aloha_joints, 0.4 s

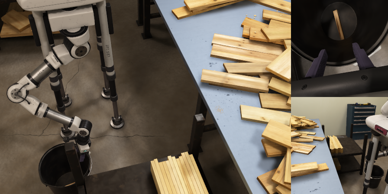R joints 75 71 -139 122 -144 76 150, 505 -97 296, 3 -25 -97, -99 -15 0, 55. Torso joints 352. Camera 1623 -8 1973, -64 16 -75, 25 97 -1
[1.316, 1.247, -2.419, 2.122, -2.507, 1.334, 2.615, 0.50, 0.352]

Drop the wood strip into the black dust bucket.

[1.319, 1.264, -2.402, 2.152, -2.491, 1.354, 2.617, 0.50, 0.352]
